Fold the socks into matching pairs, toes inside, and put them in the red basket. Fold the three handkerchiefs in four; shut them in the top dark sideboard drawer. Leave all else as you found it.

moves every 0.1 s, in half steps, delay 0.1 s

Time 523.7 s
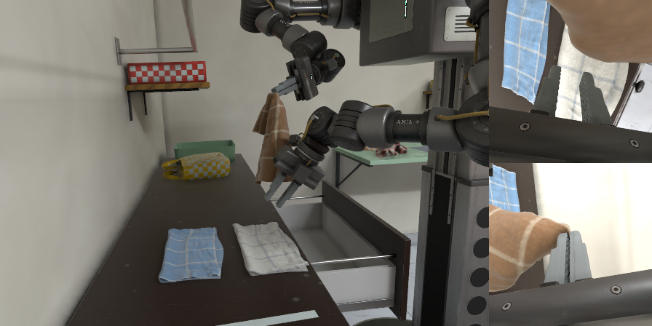C512 R521506475423533446469406486002e512445544 L515570444442581510581557511023e599522382

R518500482494510485500e502572534
R518498482494512483500e508588535
R516496482492516481500e514598530
R512494483489520476500e521602523
R510494485485526472500e530610514
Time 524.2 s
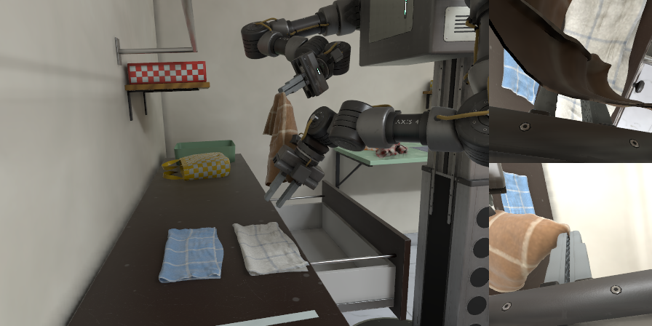C512 R525506471423543453453412496002e515468552 L515570444442581510581557511023e599523382

R503492490480532467500e541614507
R494490499475542462500e550614502
R482492512467552458500e556608501
R470498528457562456500e558598507
R456506549447570457500e557586525
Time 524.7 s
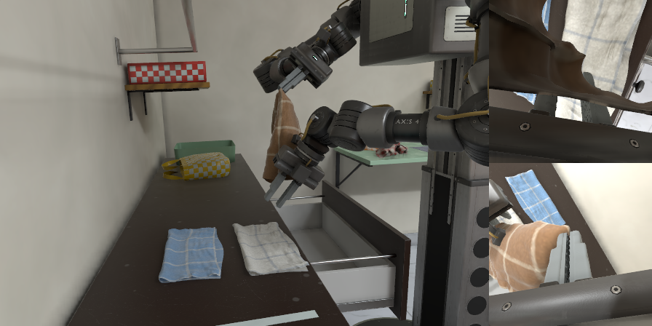C512 R523504472426560469433436537002e528495554 L515570444442581510581557511023e599522382

R443516571441576460500e560578550
R438526593439576470500e563568575
R443532602446568481500e562554586
R453534599455558490500e555540590
R462532592464548495500e550526583
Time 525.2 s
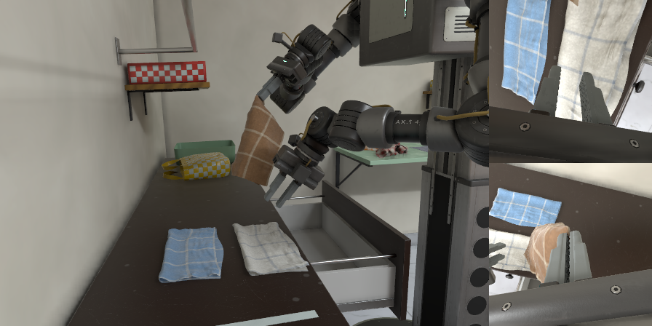C512 R510510491428567482458479588002e540510567 L515570444442581510581557511023e599523382

R472530579472538498500e541514574
R482524564480528499500e533506561
R488520551486522500500e524502547
R491512537490516501500e516500532
R495508522e510500519
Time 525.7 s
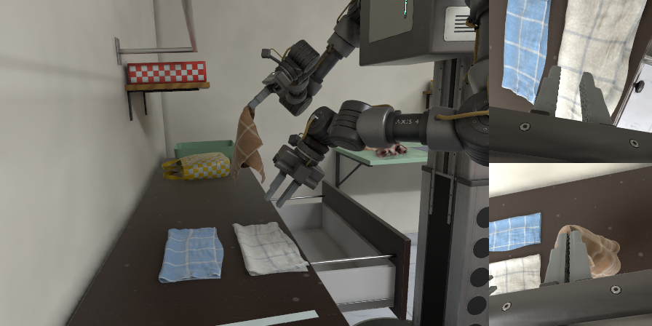C512 R504517509424565489485499599002e551514585 L515570444442581510581557511023e599522382

R499502510498504500500e503500508
R500500500e500500502
hold
hold
R500500500
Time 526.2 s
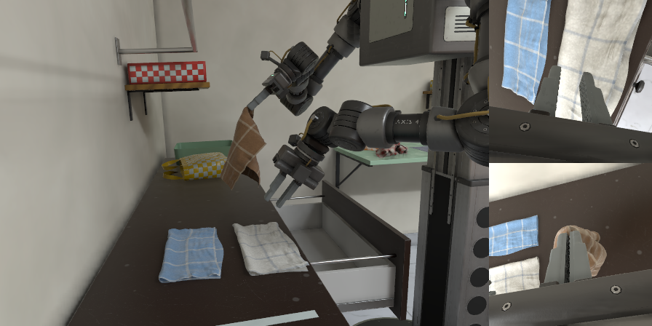C512 R504517510424565490487500599002e551514586 L515570444442581510581557511023e599522382

hold
hold
hold
hold
hold
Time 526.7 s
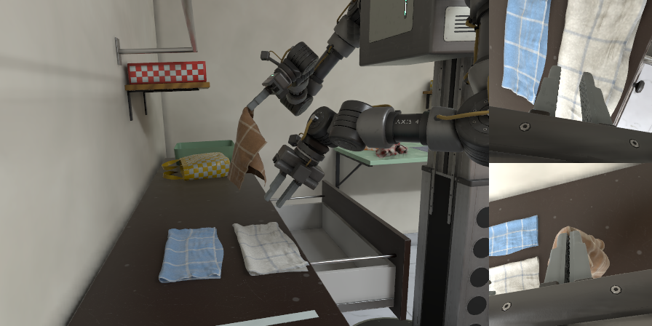C512 R504517510424565490487500599002e551514586 L515570444442581510581557511023e599522382

hold
hold
hold
hold
hold
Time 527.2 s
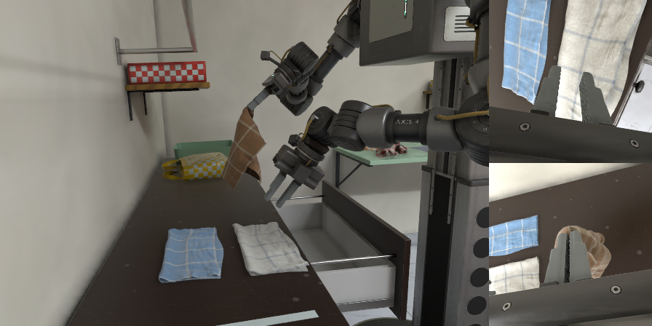C512 R504517510424565490487500599002e551514586 L515570444442581510581557511023e599522382

hold
hold
hold
hold
hold
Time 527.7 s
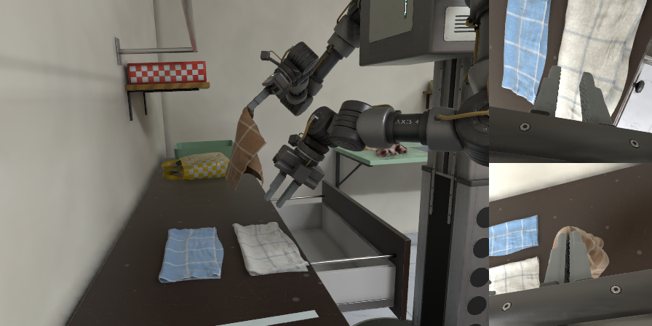C512 R504517510424565490487500599002e551514586 L515570444442581510581557511023e599522382

hold
hold
hold
hold
hold
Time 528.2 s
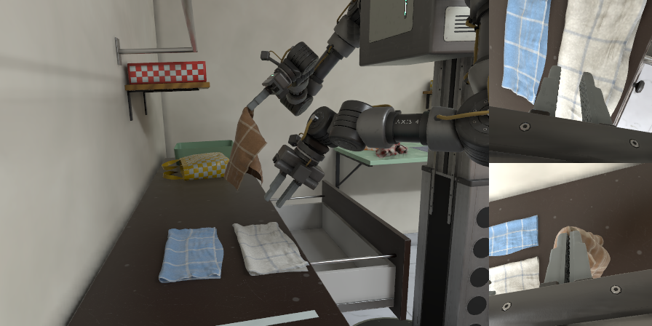C512 R504517510424565490487500599002e551514586 L515570444442581510581557511023e599522382

hold
hold
hold
hold
hold
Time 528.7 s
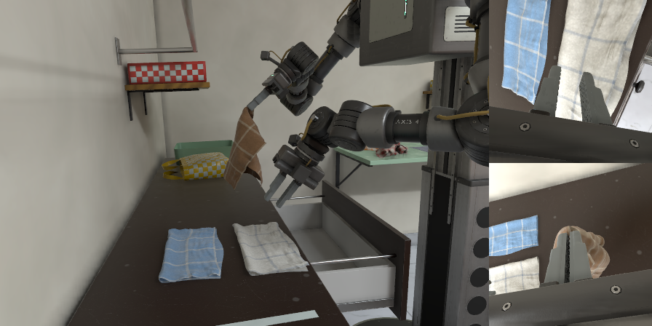C512 R504517510424565490487500599002e551514586 L515570444442581510581557511023e599522382

hold
hold
hold
hold
hold
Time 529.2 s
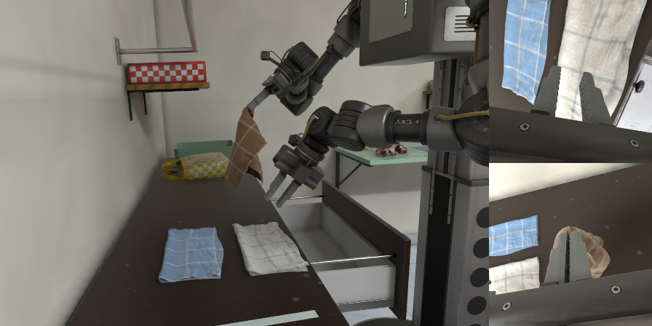C512 R504517510424565490487500599002e551514586 L515570444442581510581557511023e599522382

hold
hold
hold
hold
hold
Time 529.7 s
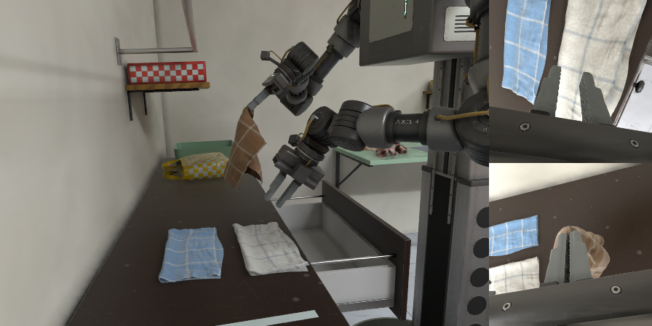C512 R504517510424565490487500599002e551514586 L515570444442581510581557511023e599522382

hold
hold
hold
hold
hold
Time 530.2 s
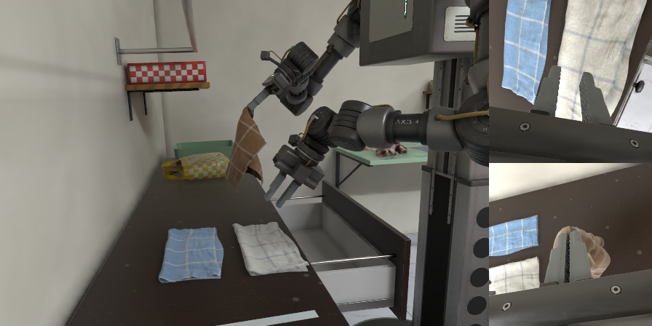C512 R504517510424565490487500599002e551514586 L515570444442581510581557511023e599522382

hold
hold
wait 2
R500510500
R500524500
R500538500500500498500
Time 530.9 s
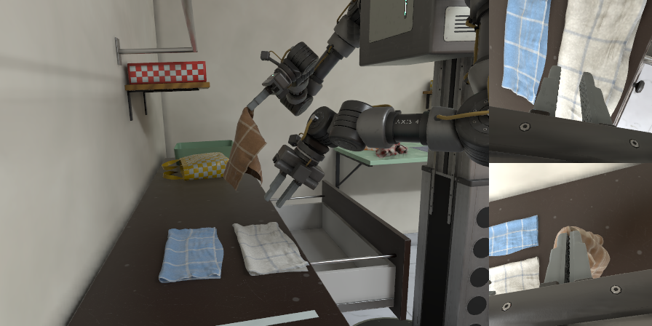C512 R504518510424565490487500599002e551513587 L515570444442581510581557511023e599522382

R500546500501498496500
R500548500
R496546499500500498500
R488542498
R480540497
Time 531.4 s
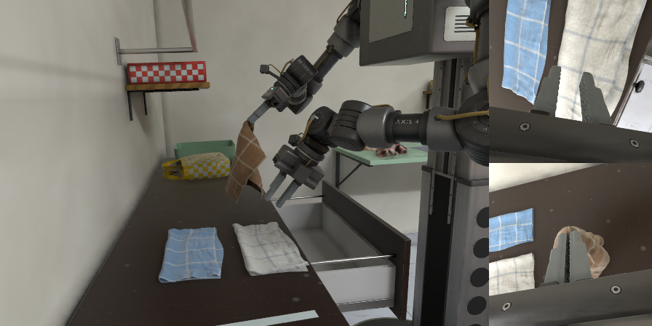C512 R503529510425566490487500599002e550511590 L515570444442581510581557511023e599522382

R472538496
R466536496500498502500
R462536495
R456534494
R456534494
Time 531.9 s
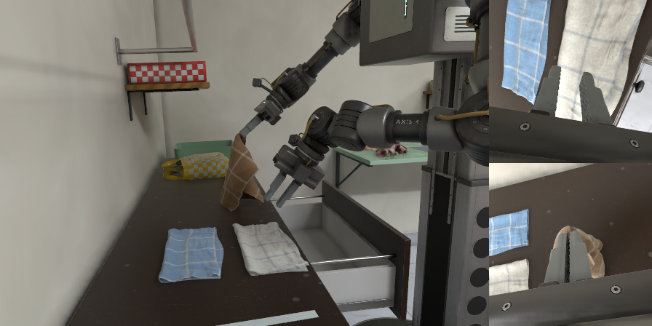C512 R495538509425565490486500599002e542503591 L515570444442581510581557511023e599522382

R454532494498500502500
R454534496
R454534496500500502500
R460536495
R460534495500500502500
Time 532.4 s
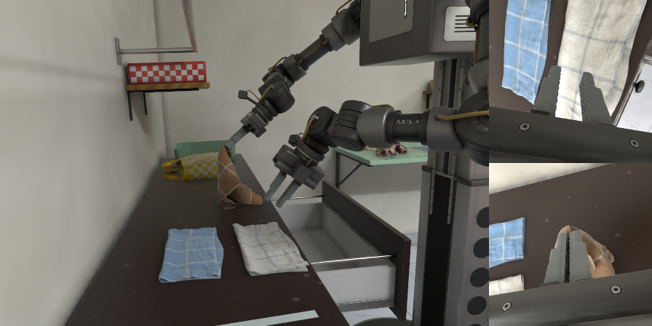C512 R484547508424564490487500599002e533493588 L515570444442581510581557511023e599522382

R462534497
R464534497500500502500
R464534495
R464534495500500502500e487494474
R464534497e489496474
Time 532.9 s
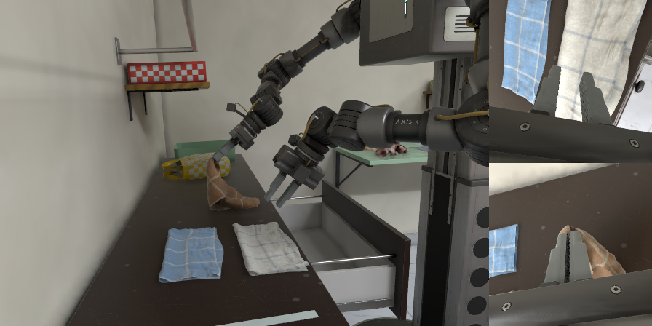C512 R475555507423563490487500599002e529491584 L515570444442581510581557511023e599522382

R464534495500500502500
R464534497
R464534497500500502500
R464534497
R466534496
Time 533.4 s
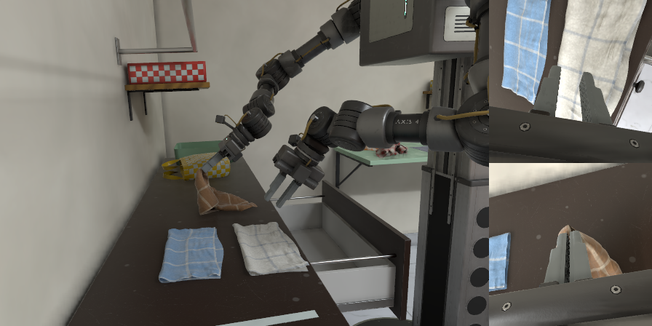C512 R466563506422562490487500599002e528492577 L515570444442581510581557511023e599522382

R470528496500500502500
R478520497
R488510500
hold
hold
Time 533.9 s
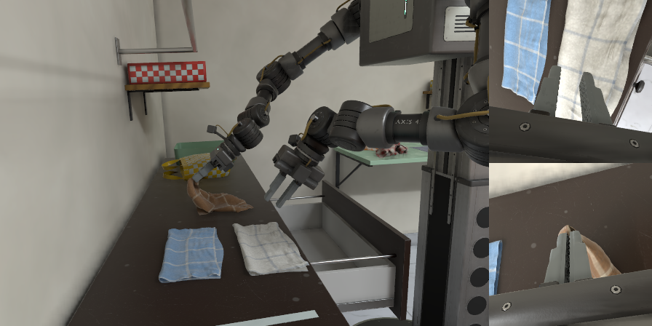C512 R459570506421561490487500599002e528494571 L515570444442581510581557511023e599522382

hold
hold
hold
R500500498
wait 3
R496504501500498500500
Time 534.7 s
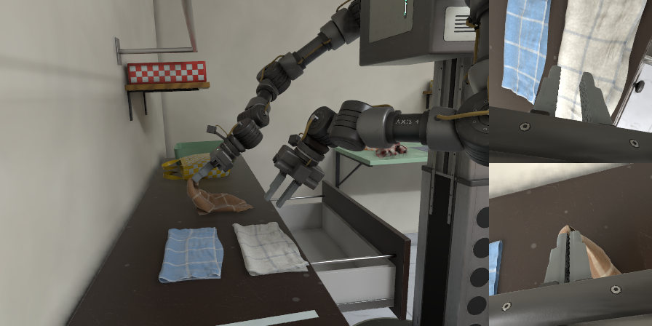C512 R459570505421561490487500599002e528494571 L515570444442581510581557511023e599522382

R491510505
R485516508500496502500
R483522510499494504500e497500492
R480524512499494504500
R480524512499494504500
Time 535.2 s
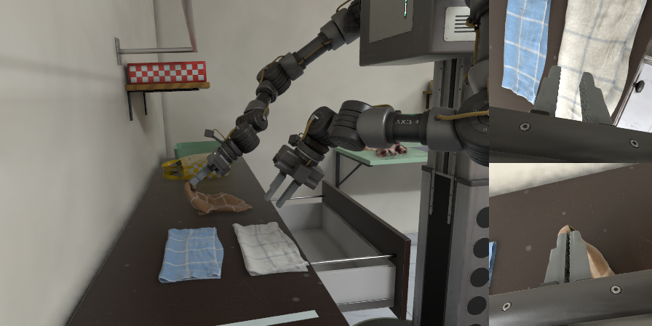C512 R456573507421560487484500599002e528495570 L515570444442581510581557511023e599522382

R482526512498494504500
R486528512499494504500
R488526513499494504500
R490526513499494504500
R492528515499494504500
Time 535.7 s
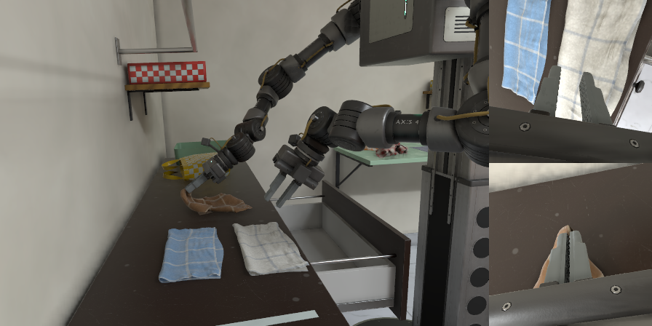C512 R452581510420557482478500598002e530498567 L515570444442581510581557511023e599523382

R492528515497494506500
R494528515497494506500
R494528513499496506500
R495522509499496504500
R499518508
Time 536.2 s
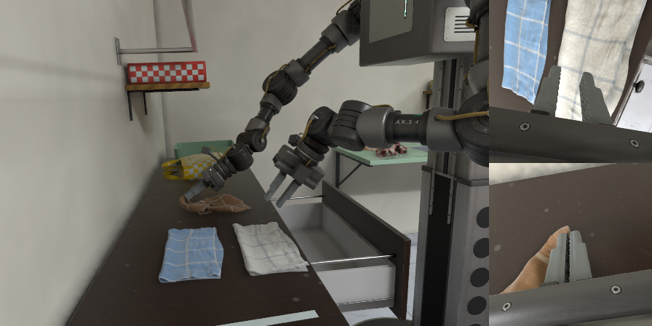C512 R450587513418553478474500597002e533502565 L515570444442581510581557511023e599523382

R499508506500498502500
hold
hold
hold
R500500498500500500522
hold
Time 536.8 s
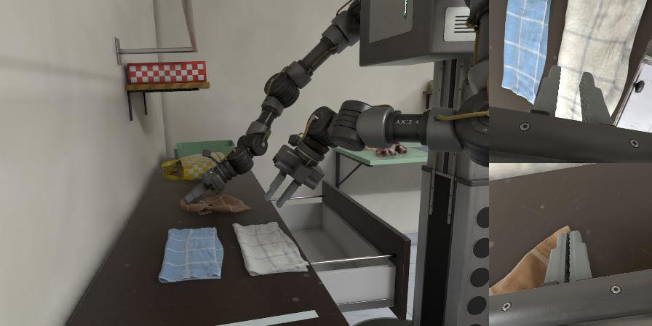C512 R450589514418553477473500596002e535505563 L515570444442581510581557511023e599523382

hold
hold
hold
hold
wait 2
R501482506501496496500e483474524
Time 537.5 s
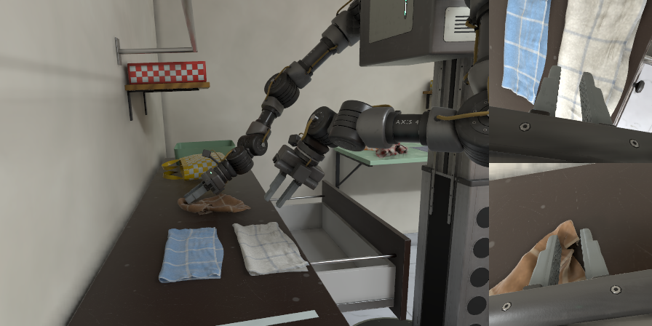C512 R450589514418552477473500596024e535505563 L515570444442581510581557511023e599523382

R504462513503492490500
R507438523504488486500
R515432526506484483500
R518440531508478483500
R523464529508474483500e480434560
